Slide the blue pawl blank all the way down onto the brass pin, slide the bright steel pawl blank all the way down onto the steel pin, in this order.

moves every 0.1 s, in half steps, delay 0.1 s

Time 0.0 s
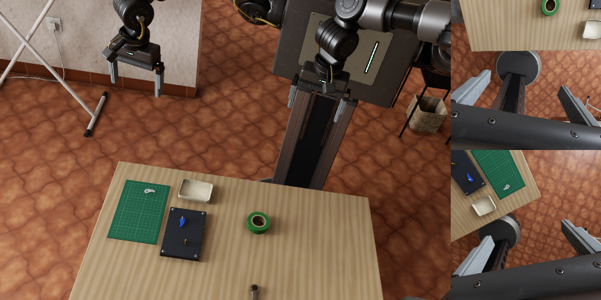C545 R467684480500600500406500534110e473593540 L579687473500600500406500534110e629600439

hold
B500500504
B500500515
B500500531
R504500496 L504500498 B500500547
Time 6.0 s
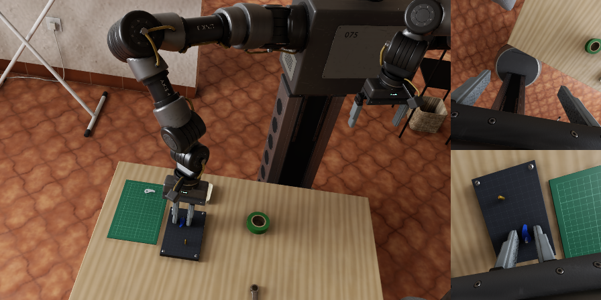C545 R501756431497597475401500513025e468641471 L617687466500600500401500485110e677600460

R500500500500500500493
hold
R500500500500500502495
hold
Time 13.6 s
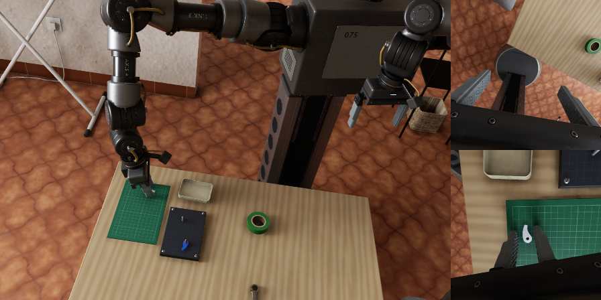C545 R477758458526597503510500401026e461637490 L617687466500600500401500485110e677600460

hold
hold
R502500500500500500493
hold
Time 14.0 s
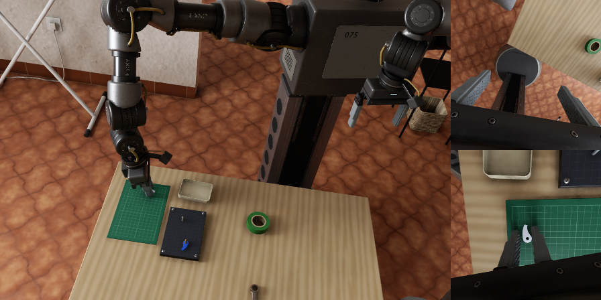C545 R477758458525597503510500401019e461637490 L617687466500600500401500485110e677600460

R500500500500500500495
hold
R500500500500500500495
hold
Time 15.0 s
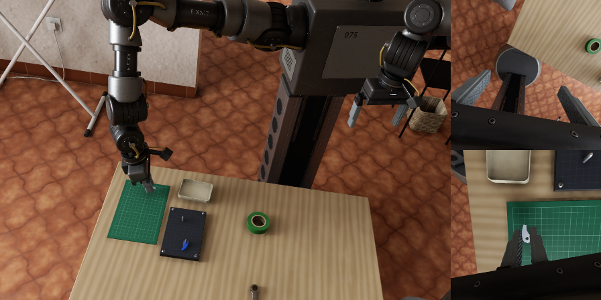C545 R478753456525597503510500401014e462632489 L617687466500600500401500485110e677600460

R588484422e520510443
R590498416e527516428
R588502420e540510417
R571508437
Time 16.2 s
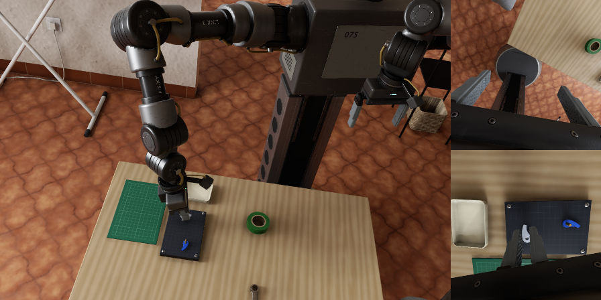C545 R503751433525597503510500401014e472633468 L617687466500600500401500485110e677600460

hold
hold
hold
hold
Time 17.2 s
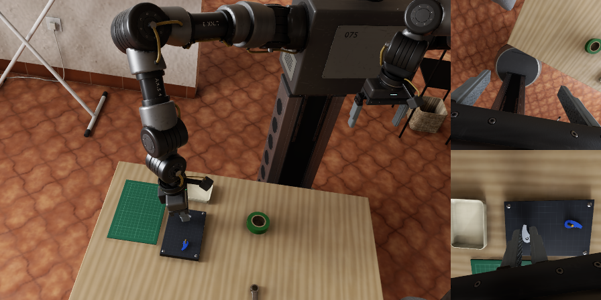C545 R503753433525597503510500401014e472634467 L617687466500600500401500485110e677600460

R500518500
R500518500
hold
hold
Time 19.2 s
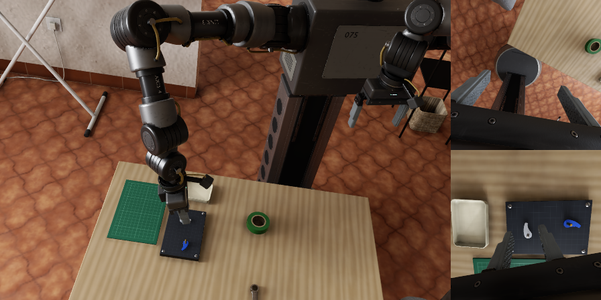C545 R503749434525597503510500401041e471632470 L617687466500600500401500485110e677600460

R501418568e474452584
R502434560e483454571
R501452544e492462550
R500476524e498478524
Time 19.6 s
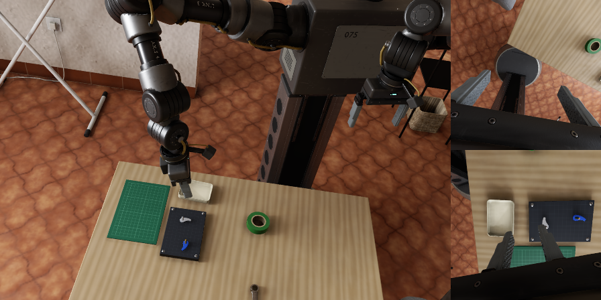C545 R503734445525597502510499401041e466624485 L617687466500600500401500485110e677600460

R499490508e499488510
Re502496498
hold
hold
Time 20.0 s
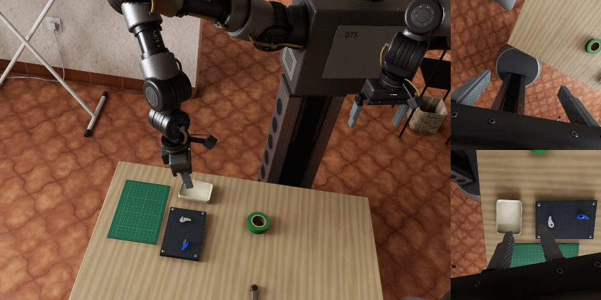C545 R503732448525597503510500401041e466621488 L617687466500600500401500485110e677600460

hold
hold
hold
hold
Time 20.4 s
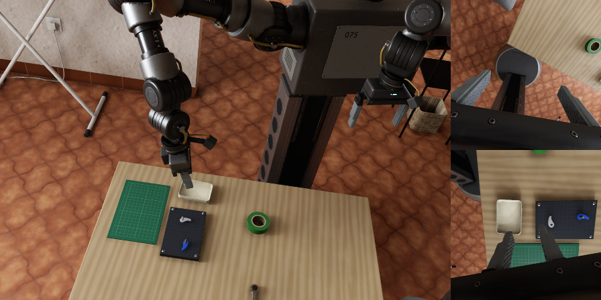C545 R503731448525597503510500401041e466621488 L617687466500600500401500485110e677600460

hold
hold
hold
hold
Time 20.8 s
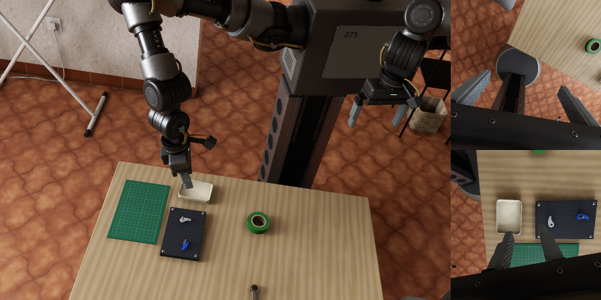C545 R503731448525597503510500401041e466621488 L617687466500600500401500485110e677600460

done
